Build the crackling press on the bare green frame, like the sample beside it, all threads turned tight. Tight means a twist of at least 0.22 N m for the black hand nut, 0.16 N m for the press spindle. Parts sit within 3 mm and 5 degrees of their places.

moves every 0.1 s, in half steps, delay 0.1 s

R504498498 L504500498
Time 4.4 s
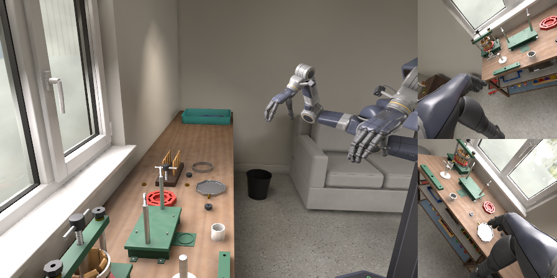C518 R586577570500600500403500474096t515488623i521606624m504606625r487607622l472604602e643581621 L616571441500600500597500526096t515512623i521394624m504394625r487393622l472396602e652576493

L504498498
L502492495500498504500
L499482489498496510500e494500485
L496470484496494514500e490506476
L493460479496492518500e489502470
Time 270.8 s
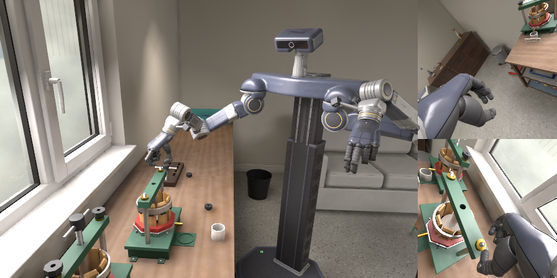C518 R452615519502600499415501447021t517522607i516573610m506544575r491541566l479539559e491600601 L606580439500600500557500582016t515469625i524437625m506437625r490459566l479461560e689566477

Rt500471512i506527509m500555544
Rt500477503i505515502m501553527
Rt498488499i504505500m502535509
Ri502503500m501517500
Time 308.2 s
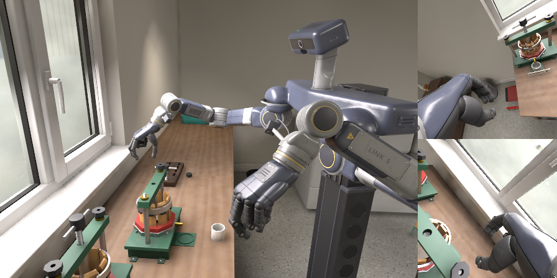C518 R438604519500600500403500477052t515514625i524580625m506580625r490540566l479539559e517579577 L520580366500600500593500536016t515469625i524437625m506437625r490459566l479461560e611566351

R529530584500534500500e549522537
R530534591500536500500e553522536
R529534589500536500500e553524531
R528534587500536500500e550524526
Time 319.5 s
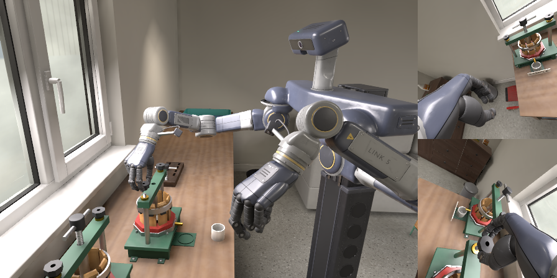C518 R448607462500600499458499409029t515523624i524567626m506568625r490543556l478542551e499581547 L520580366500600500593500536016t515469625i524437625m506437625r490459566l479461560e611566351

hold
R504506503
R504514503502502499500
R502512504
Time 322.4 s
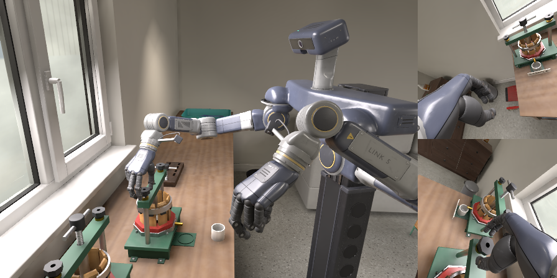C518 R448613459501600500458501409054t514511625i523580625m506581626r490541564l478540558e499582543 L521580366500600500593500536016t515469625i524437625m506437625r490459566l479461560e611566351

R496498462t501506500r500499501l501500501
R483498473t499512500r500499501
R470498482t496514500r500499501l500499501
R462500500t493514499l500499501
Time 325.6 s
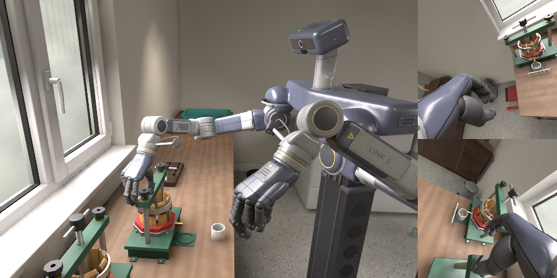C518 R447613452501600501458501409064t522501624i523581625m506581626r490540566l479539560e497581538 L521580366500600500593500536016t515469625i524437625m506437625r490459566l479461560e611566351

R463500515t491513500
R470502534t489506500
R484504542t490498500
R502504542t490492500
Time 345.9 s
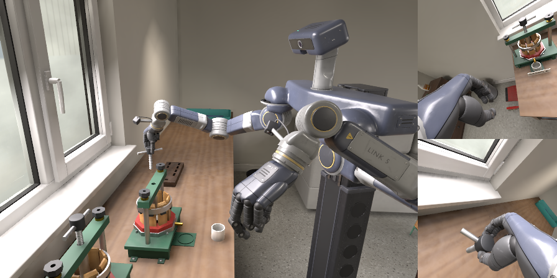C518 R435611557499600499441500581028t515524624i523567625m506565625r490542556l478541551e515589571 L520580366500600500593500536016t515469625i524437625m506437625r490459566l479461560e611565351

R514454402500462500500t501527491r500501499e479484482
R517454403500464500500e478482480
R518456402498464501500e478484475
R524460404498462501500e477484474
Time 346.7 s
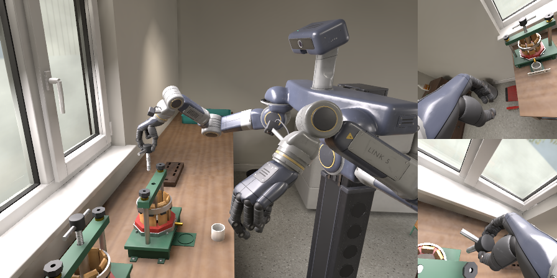C518 R442594516499600497408500539028t514524624i523567625m506566625r490543556l478541551e506583561 L520580366500600500593500536016t515469625i524437625m506437625r490459566l479461560e611566351

R536474409498464501500e480490463
R532482424500470500500e484492470
R528494442499478498500e489496474
R517510468497486499500e498510488
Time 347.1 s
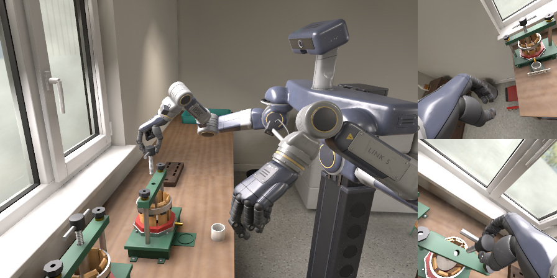C518 R448589496499600497401500513028t514524624i523567625m506566625r490543556l478541551e502581554 L520581366500600500593500536016t515469625i524437625m506437625r490459566l479461560e611566351

R509522491e505518502
R503518501
R502504504t503527492
hold
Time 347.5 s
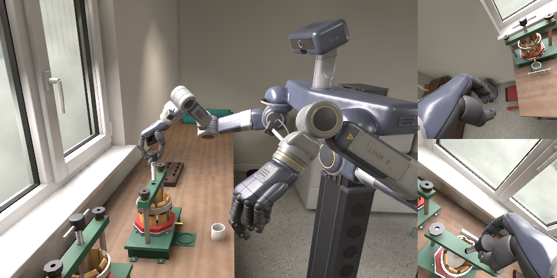C518 R450593491500600496400500507028t514524624i523567625m506566625r490543556l478541551e502583553 L520580366500600500593500536016t515469625i524437625m506437625r490459566l479461560e611566351

hold
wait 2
R502498504
R503498505
hold
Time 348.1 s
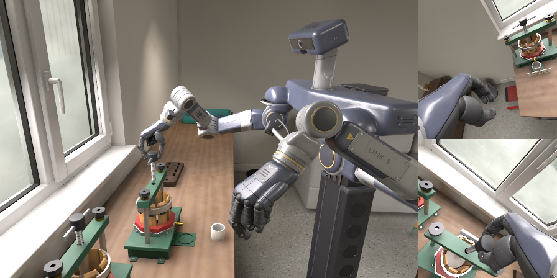C518 R450593491500600496400500507028t514524624i523567625m506566625r490543556l478541551e502583553 L520580366500600500593500536016t515469625i524437625m506437625r490459566l479461560e611566351

hold
hold
R498504501503504501500
R497508499503508501500
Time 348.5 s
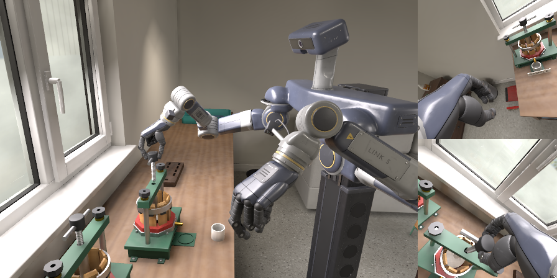C518 R450593492500600496400500508028t514524624i523567625m506566625r490543556l478541551e502584553 L520580366500600500593500536016t515469625i524437625m506437625r490459566l479461560e611566351

R499506498503508501500
R501504502t504527491
R502504504500500500500
R504506503
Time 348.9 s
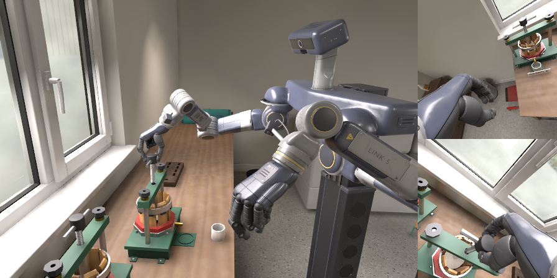C518 R450595491500600498401500512028t515524624i523567625m506566625r490543556l478541551e502584552 L520580366500600500593500536016t515469625i524437625m506437625r490459566l479461560e611566351

R503506501
R501506502
hold
hold
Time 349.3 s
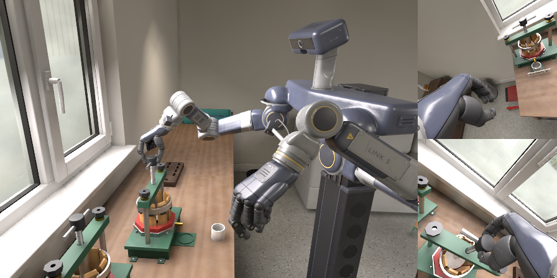C518 R450597491500600498401500512028t515524624i523567625m506566625r490543556l478541551e502585552 L520580366500600500593500536016t515469625i524437625m506437625r490459566l479461560e611566351

hold
R503502501
R503506501
R504508503
R502508504
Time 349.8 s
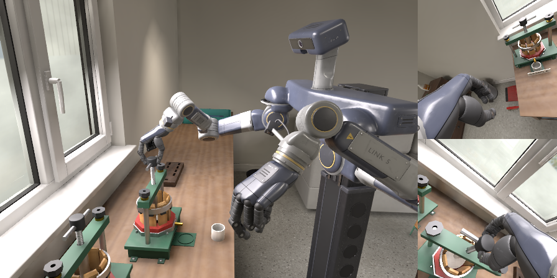C518 R450598491500600498401500512028t515524624i523567625m506566625r490543556l478541551e503586552 L520580366500600500593500536016t515469625i524437625m506437625r490459566l479461560e611566351

hold
hold
hold
R500504504t501520494i499489497m500492497
Rt500507499i500496499m500497499
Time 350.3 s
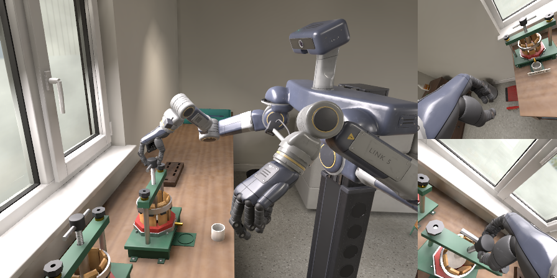C518 R450599491500600498401500512028t515523624i523567625m506565625r490543556l478541551e503587552 L521580366500600500593500536016t515469625i524437625m506437625r490459566l479461560e611566351

Rt500499500i500501500m500501500
Rt500498500i499503500m500502500
Rt500498500i499504500m500504500
Rt500497500i500504500m500505500
R503498501t500490500i500511500m500513500r500498504l500499503
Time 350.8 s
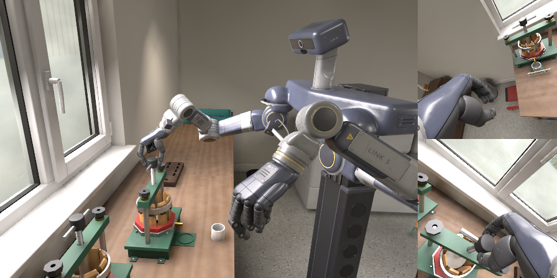C518 R450599491500600498401500512036t515519624i523571625m506569625r490543556l478541551e503587552 L520580366500600500593500536016t515469625i524437625m506437625r490459566l479461560e611566351

Rt500482500i500518501m500518501
Rt501481500i500521500m500523500r500498507l501498506
Rt501480499i500522499m500526500l500499503
Ri500515499r500500504l500500502
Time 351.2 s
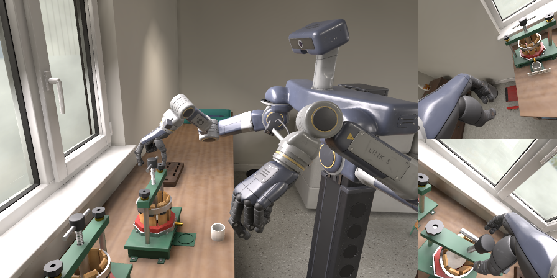C518 R450599491500600498401500512076t515501624i523592626m506591626r490541562l479539555e503587552 L520580366500600500593500536016t515469625i524437625m506437625r490459566l479461560e611566351

Rm500511500r500500502l500500502
Rt499495499r500500502
R500496500501500506500i500503500m500501500r500500502
R500492496502500517500l501500502
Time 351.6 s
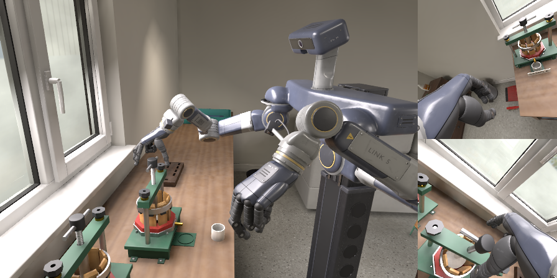C518 R450599491499600498401499512096t515489623i523604625m506606626r490540565l478539558e503587552 L520580366500600500593500536016t515469625i524437625m506437625r490459566l479461560e611566351

R501490493505500527500
R501490493505500531500e504500507
R500490491504500529500e503500510
R500490491504500529500
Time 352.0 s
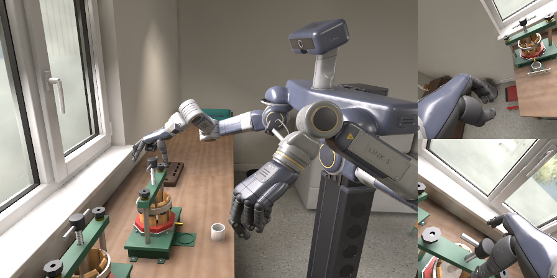C518 R448597489479598502403479511096t515488623i523604625m506606626r490541566l479539559e504587553 L520580366500600500593500536016t515469625i524437625m506437625r490459566l479461560e611565351

R486492482504500525500
R460496467
R435498466
R425500485e487482475
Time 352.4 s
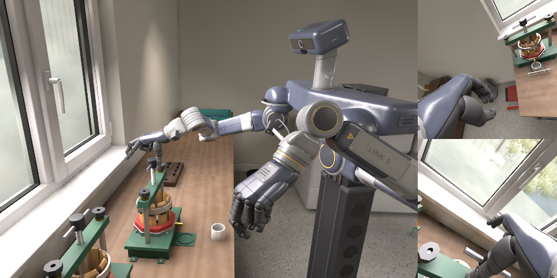C518 R439596483466594504407466511096t515488623i523604625m506606626r490541566l479539559e501586549 L520580366500600500593500536016t515469625i524437625m506437625r490459566l479461560e611566351

R430500517e496486500
R445498549e506496524
R468500571t501503501e516504543
R499500580
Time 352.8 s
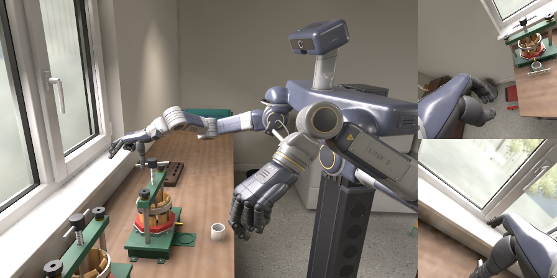C518 R427596489466594505407466511096t516486622i523604625m506606626r490541566l479539559e501584550 L520581366500600500593500536016t515469625i524437625m506437625r490459566l479461560e611566351

R530500570t499503501
R557500552
R573500523
R576502489t497499499e509510509
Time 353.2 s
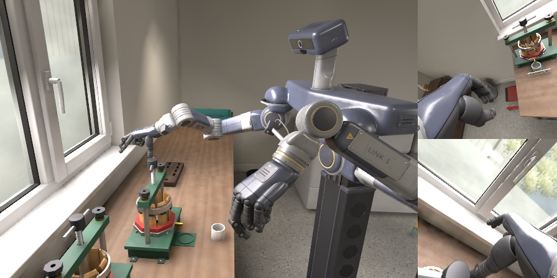C518 R435596502466594504407466511096t516491624i523604625m506606626r490541566l479539559e508588562 L520580366500600500593500536016t515469625i524437625m506437625r490459566l479461560e611566351

R563502460t498497499e490500481
R539502437e473490458
R508502426t500496499
R476500429t502497499
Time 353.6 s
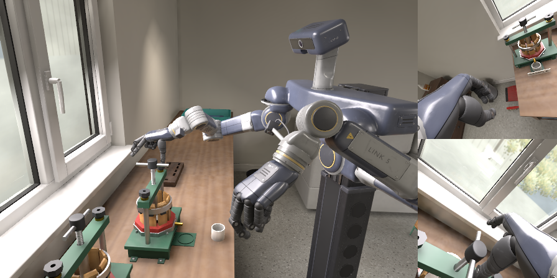C518 R446597492466594504407466511096t513489623i523604625m506606626r490541566l479539559e507589559 L520580366500600500593500536016t515469625i524437625m506437625r490459566l479461560e611566351

R451500449t502498499
R433500476t503499499
R430500510t503502500e494488492
R438498542t503505502e503492519
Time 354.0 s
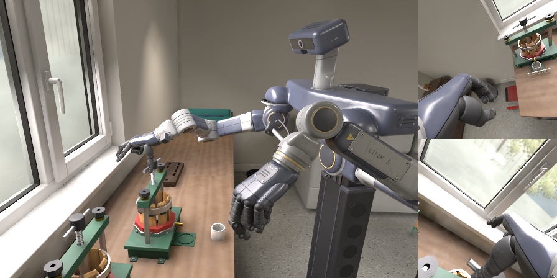C518 R434597482467594505406466510096t515486621i523604625m506606626r490541566l479539559e501586548 L520581366500600500593500536016t515469625i524437625m506437625r490459566l479461560e611566351

R460498566t501507502e514502540
R492500579e524510555
R521500575
R550500557
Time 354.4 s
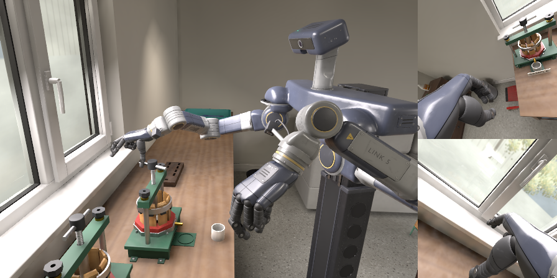C518 R429597498466594504407466511096t518493624i523604625m506606626r490541566l479539559e506587559 L520580366500600500593500536016t515469625i524437625m506437625r490459566l479461560e611566351

R570502531t497501501
R576502498e515514515
R566502467t497499500e494502489
R546502442e478496462
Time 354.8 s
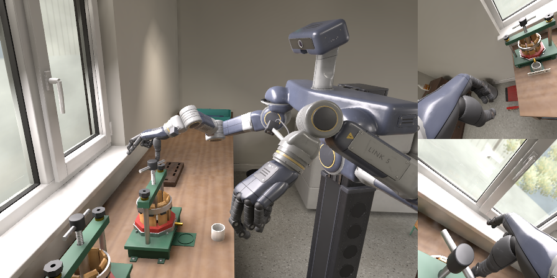C518 R442598500466594504407465511096t515495625i523604625m506606626r490541566l479539559e510591563 L521580366500600500593500536016t515469625i524437625m506437625r490459566l479461560e611566351

R517502430t500497499e468490444
R485500429t502497499e466484439
R457500444e471482445
R436500468t504500500e481486460
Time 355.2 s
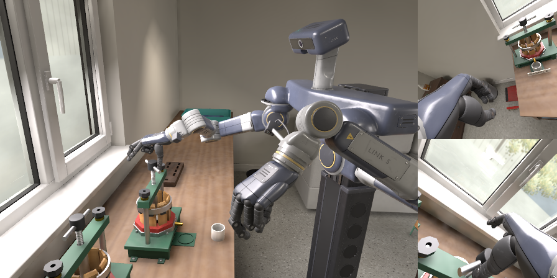C518 R443598485466594504407466510096t513492623i523604625m506606626r490541566l479539559e504589553 L520581366500600500593500536016t515469625i524437625m506437625r490459566l479461560e611566351

R429498499t503502501e492490484
R436500534t503503501e501492511
R455500560e511500533
R482498577t500502500e522510550
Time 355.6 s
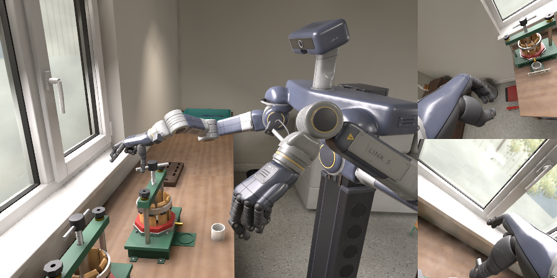C518 R428599487467594505406466511096t517491624i523604625m506606626r490541566l479539559e502586549 L520581366500600500593500536016t515469625i524437625m506437625r490459566l479461560e611565351

R513500577t499502500e530516557
R543500565t497500500e534520557
R566502540e531520542
R575502506t497499500e518518518
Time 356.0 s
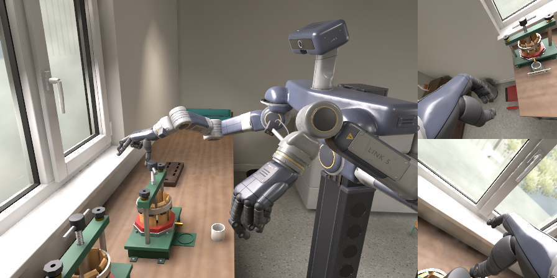C518 R433599502466594504407466511096t518494624i523604625m506606626r490541566l479539559e508589561 L520580366500600500593500536016t515469625i524437625m506437625r490459566l479461560e611566351

R570502474t497499499e500510491
R553502447e481498469
R526502430e468490449
R493500427t501499500e465486437
